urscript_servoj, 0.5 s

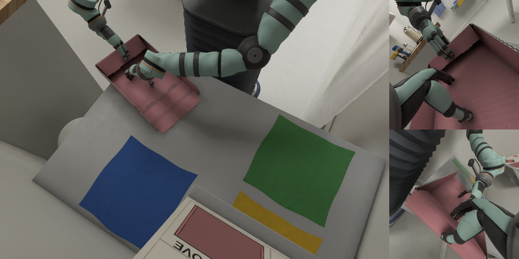R joints 1 43 -5 104 106 -89 -38, 348 -288 842, 2 7 -100, 27 96 7, 39, tips 13 14 104, 18 65 105, 4 66 105. L joints 53 1 -63 62 77 -57 -13, 400 -163 814, 1 -1 -100, -7 100 -1, 75, tips 14 2 104, 18 -86 105, 3 -85 105. Torso joints 314. Base. Camera 718 282 1598, -30 -21 -93, -51 86 -3
servoj([0.0160, 0.7546, -0.0890, 1.8156, 1.8447, -1.5562, -0.6697]) # right
rq_move(132) # right
set_thumb([0.013, 0.014, 0.104]) # right
set_index([0.018, 0.065, 0.105]) # right
set_middle([0.004, 0.066, 0.105]) # right
servoj([0.9240, 0.0213, -1.0960, 1.0851, 1.3362, -0.9976, -0.2286]) # left
rq_move(17) # left
set_thumb([0.014, 0.002, 0.104]) # left
set_index([0.018, -0.086, 0.105]) # left
set_middle([0.003, -0.085, 0.105]) # left
set_torso([0.314])
set_base([0.000, 0.000, 0.0000])

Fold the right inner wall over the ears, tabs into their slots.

servoj([0.0204, 0.7519, -0.0966, 1.7990, 1.8304, -1.5563, -0.6768]) # right
rq_move(201) # right
set_thumb([0.013, 0.021, 0.104]) # right
set_index([0.018, 0.060, 0.105]) # right
set_middle([0.004, 0.062, 0.105]) # right
servoj([0.9244, 0.0085, -1.1004, 1.0519, 1.3358, -0.9946, -0.2395]) # left
rq_move(11) # left
set_thumb([0.014, 0.003, 0.103]) # left
set_middle([0.002, -0.089, 0.106]) # left
